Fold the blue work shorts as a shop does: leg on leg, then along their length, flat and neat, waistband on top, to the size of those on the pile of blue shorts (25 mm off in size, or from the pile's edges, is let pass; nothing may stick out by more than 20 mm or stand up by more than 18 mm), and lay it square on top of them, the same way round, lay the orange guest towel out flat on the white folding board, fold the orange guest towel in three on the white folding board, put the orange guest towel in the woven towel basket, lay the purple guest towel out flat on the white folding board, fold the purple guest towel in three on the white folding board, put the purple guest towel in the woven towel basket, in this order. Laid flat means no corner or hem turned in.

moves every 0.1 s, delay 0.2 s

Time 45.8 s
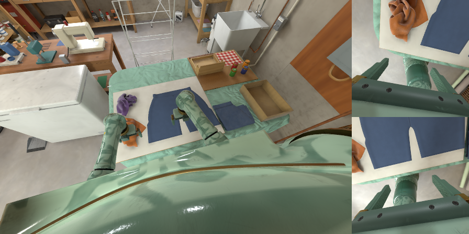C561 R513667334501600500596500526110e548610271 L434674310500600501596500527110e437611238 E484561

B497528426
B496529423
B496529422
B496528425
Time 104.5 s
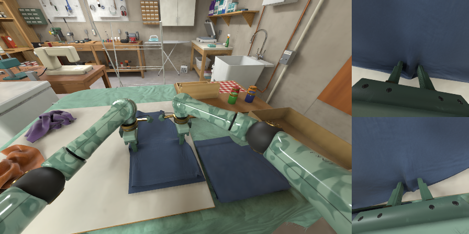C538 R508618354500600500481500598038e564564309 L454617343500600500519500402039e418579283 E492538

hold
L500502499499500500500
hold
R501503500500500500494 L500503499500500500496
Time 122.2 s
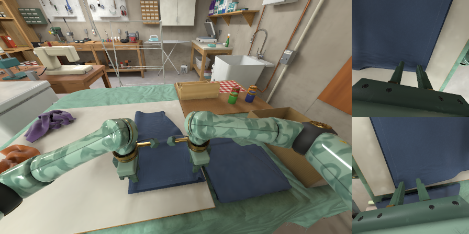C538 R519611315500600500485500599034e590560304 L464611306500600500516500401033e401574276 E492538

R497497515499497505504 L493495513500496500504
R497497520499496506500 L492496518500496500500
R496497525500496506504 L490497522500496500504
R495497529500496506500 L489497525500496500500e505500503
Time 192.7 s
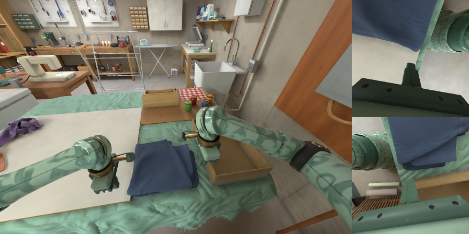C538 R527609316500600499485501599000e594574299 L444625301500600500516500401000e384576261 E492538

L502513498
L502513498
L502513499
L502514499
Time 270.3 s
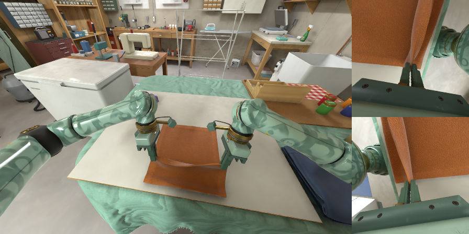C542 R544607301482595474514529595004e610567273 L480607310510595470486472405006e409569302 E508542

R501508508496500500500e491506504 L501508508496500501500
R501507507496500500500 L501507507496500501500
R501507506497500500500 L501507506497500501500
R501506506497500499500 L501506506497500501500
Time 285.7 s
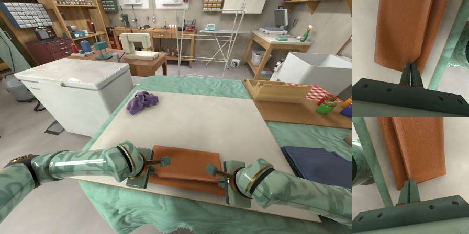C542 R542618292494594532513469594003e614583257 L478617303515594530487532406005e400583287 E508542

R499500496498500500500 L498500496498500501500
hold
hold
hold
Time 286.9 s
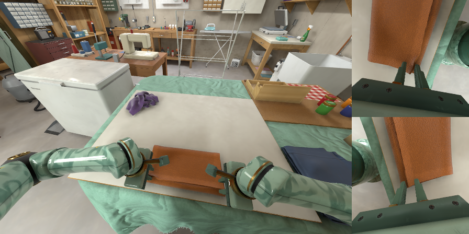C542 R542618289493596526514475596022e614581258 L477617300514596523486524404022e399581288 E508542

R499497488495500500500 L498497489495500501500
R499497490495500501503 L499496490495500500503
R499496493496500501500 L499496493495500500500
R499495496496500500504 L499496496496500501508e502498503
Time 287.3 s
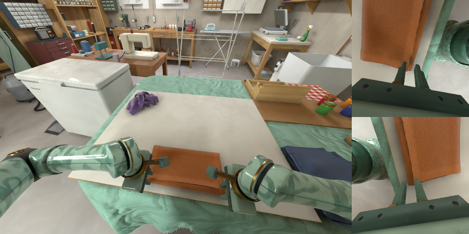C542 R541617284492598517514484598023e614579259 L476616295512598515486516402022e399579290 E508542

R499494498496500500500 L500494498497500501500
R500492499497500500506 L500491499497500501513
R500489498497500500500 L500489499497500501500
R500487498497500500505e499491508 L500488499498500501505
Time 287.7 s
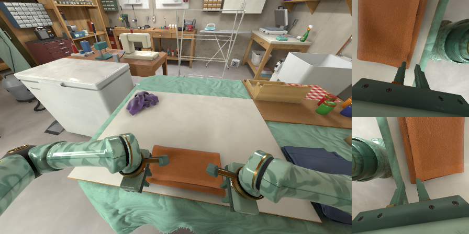C542 R541614282491599512514490598035e614577261 L476614294511599509486510402034e400578291 E508542

R500487499497500500500e498491508 L500487499498500501500
R500486500498499499500e499488509 L500486499497500501500
R502488504498493498500 L499490500
R504491508499486498503 L498495502
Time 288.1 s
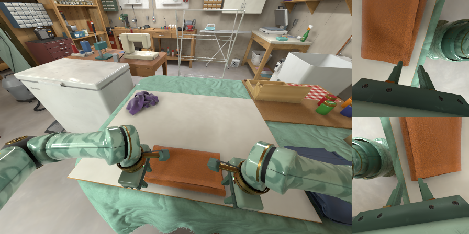C542 R541609282492599507514494599040e614572265 L476608293510599505486506401040e401573295 E508542

R505493509499484498500 L497496503
R506494509500483498500 L497496503500500500503
R505495509500483498500 L497495503
R504495509499483498503 L497494504499500499500
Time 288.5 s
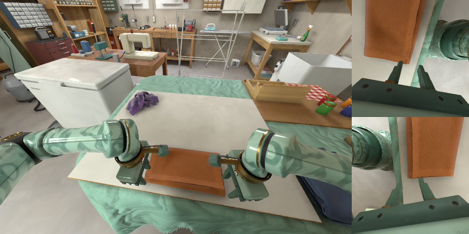C542 R543605285494600504494495600043e614568267 L475606294509599504486505401040e400570296 E508542

R504495509500484498500 L496493505
R504495509500484498500e496501503 L494493506
R503496508500483497500 L494492506499500500500
R503498508500483497504 L494491507499500499503
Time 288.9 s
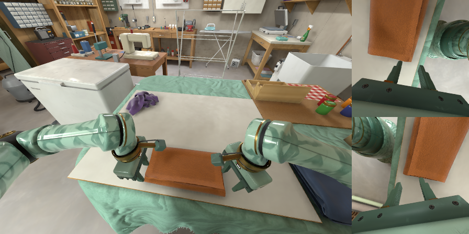C542 R545603289495600502471497596046e614567268 L474604296510599503486504401043e398568296 E508542

R502498507500484498500 L493490508499500499500
R501499507499484498500 L493490508
R501499507500483499500 L493489509499500500500
R500500507500484500500 L492489509499500499505
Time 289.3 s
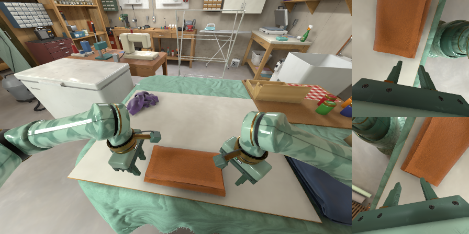C542 R546602293499600500444499583050e612568270 L471599300511599501486503401043e395565295 E508542

R500501506500484500500 L493490508499500499500
R500501506501483500500 L493491507
R500501507501483500500e498501502 L494491506499500500500
R499502506500483500500e498498503 L495491506499500499500
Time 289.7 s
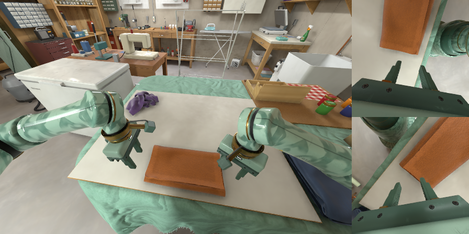C542 R546602296499600500425500566050e611569271 L468595304512599500486502401048e392561294 E508542

R499502506500484500500 L495493506
R499502505500484500500 L496494504
R499503505500483500500e497501502 L497495503
R498504505501483500503 L497496503500500500503
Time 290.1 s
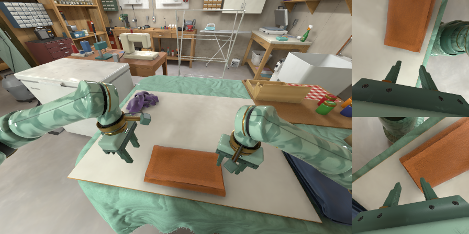C542 R546603299499600500410500544050e609570272 L465591307513599499486501401048e390559293 E508542

R498504505501483500500 L497497503
R498504504500484500500 L498497502499500500500
R498503502500491500500
hold
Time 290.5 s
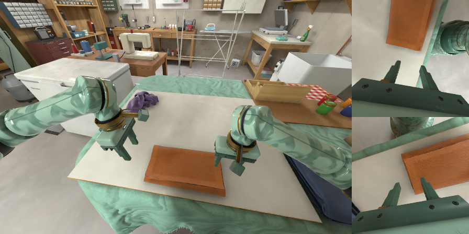C542 R545605302500600500402500519053e608572272 L464590308514599498486500401051e390557293 E508542

R500499500
hold
hold
hold
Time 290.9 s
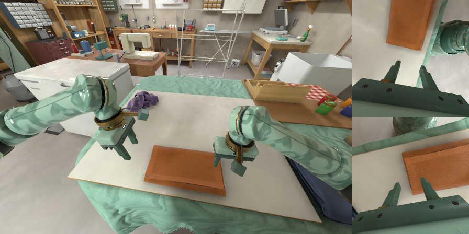C542 R545605302500600500401500514053e607573272 L464589308513599498486500401051e390557293 E508542

R500502500
R499504500500500501500
R499505501501500503500
R499507501501500503500
R498509501501500504500
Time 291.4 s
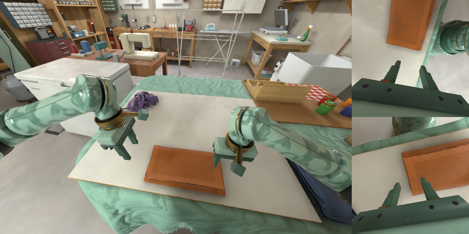C542 R544607302498600500401498514053e607574272 L464589308513599498486500401051e390557293 E508542

R498511502501500504503
R498513502501500505500
R498514502501500506500
R499514501501500505500
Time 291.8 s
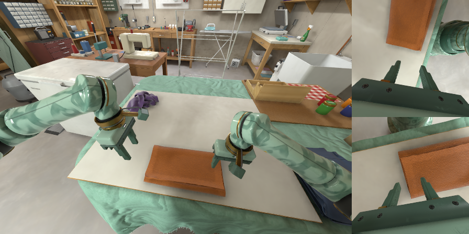C542 R544611303492600501401492514056e606580268 L464589308513599498486500401051e390557293 E508542

R499514500501500503500
R499513500
R500512500
R500510500500500500500
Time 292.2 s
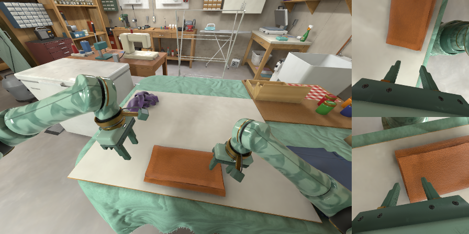C542 R543618304486599502402486514056e604589261 L464589308513599498486500401051e390557293 E508542

R500508499
R500506499
R500505500
hold
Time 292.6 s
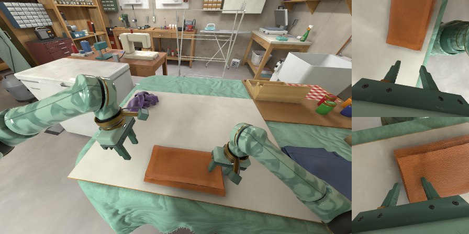C542 R543622304486599502402486514056e603592259 L464589308513599498486500401051e390557293 E508542

hold
hold
R499500500500500501495
R498500500500500501490
R498500500500500501500
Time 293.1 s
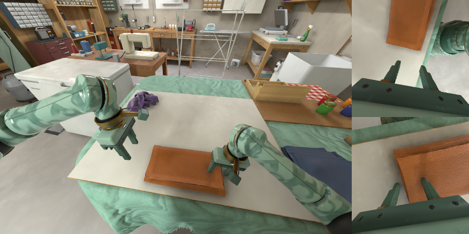C542 R543623304485599502402485514056e602593258 L464589308513599498486500401051e390557293 E508542

R499500500501500502495
R499500500
R498501499500500502492
R498500500500500502500
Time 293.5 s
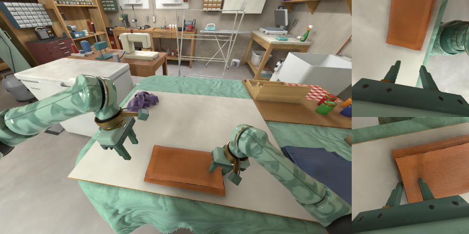C542 R542623304482598503403482514042e602594257 L464589308513599498486500401051e390557293 E508542

R499500500500500502496
R498500500501500503500
R498500500501500503493
R498500499500500504500
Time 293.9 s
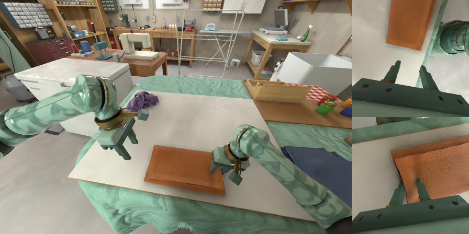C542 R542623304479598503403479514031e602595256 L464589308513599498486500401051e390557293 E508542

R498500499500500504495
R498500500501500505500
R498500500501500506495
R498500500501500505500
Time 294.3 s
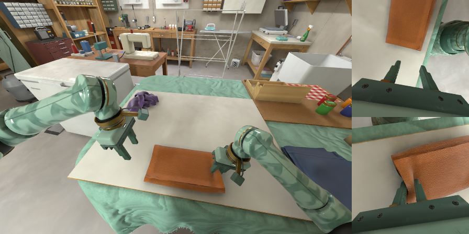C542 R541623304473596504405473514021e602596254 L464589308513599498486500401051e390557293 E508542

R498500500501500504491
hold
R499500499500500501492
R500499500500500501492
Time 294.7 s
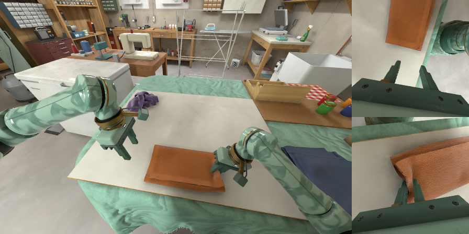C542 R540622304466594505407466514015e602599251 L464589308513599498486500401051e390557293 E508542

R500499500500500500493
hold
hold
hold
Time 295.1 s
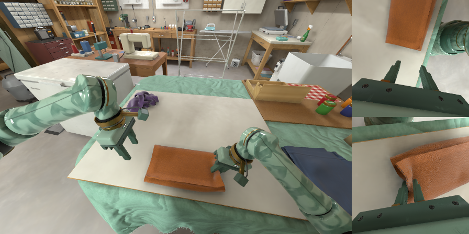C542 R540622304466594505407466514014e602599250 L464589308513599498486500401051e390557293 E508542

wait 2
R499496500
R498492500500500499500
R498491499500500498500
R498491499500500498500
R498490500499500498500
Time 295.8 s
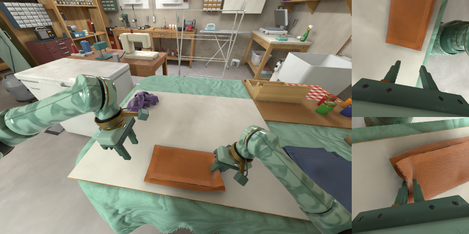C542 R540621304466594505407466514014e602597252 L464589308513599498486500401051e390557293 E508542

R498489500499499498500
R497489500500499498500
R497489500500500498500
R497488500499500498500
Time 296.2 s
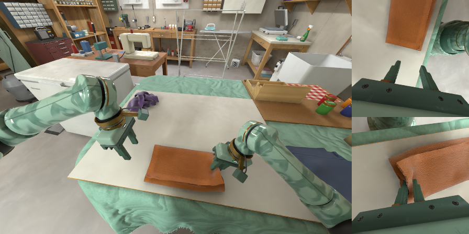C542 R539617304469595504406469514014e603594256 L464589308513599498486500401051e390557293 E508542

R496486500499500498500
R496485500500500497500
R496485500500500497500e498487514
R496484500499502498500e498486514
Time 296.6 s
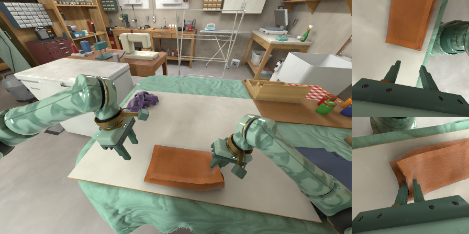C542 R537611305473596504405473514014e604588262 L464589308513599498486500401051e390557293 E508542

R495483500499503498500e499483516
R494481501499504497500e498480518
R492480501498505498500
R491478501498505498500
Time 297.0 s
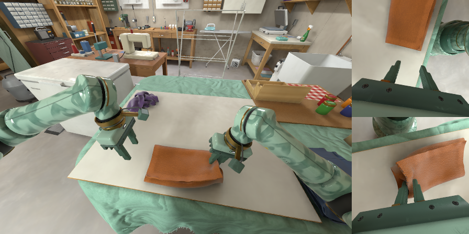C542 R535604305477597504404477516014e604582269 L464589308513599498486500401051e390557293 E508542

R491477502499505497500
R490476502499505497500
R490475502498506497500
R491474502498506497500
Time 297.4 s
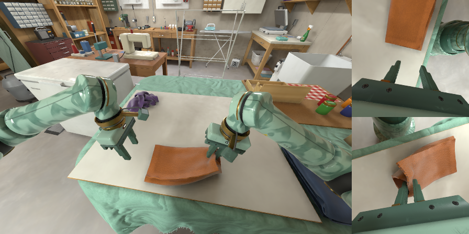C542 R532596306481598503405480523014e602571277 L464589308513599498486500401051e390557293 E508542

R492473503499506497500
R494473503499507497500
R497473502499508497500e493470509
R498472503501511498500
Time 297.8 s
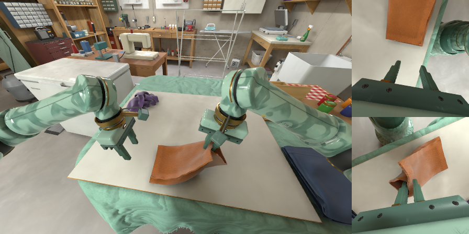C542 R528585307486599502406486532014e598556285 L464590308513599498486500401051e390557293 E508542

R499473504503513499500
R500483502503508499500
hold
hold
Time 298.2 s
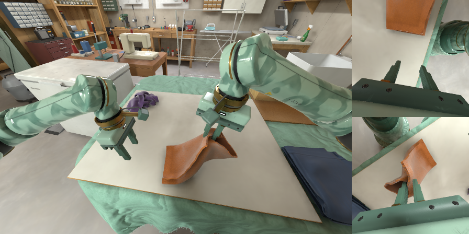C542 R526571309490599506413489548014e597543287 L464589308513599498486500401051e390557293 E508542

hold
hold
hold
hold
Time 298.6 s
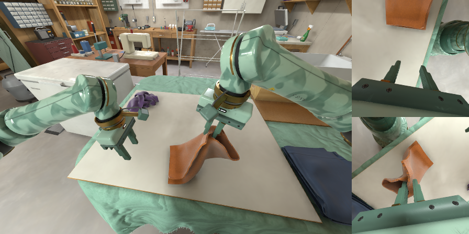C542 R527570309491599507414489550014e597541287 L464589308513599498486500401051e390557293 E508542

hold
hold
hold
hold
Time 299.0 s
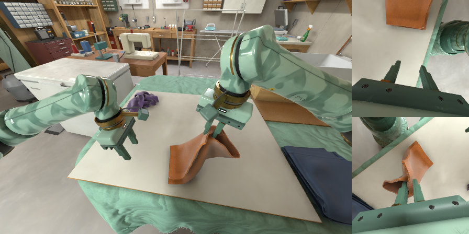C542 R527570309491599507414489550014e597541287 L464589308513599498486500401051e390557293 E508542

hold
hold
hold
hold
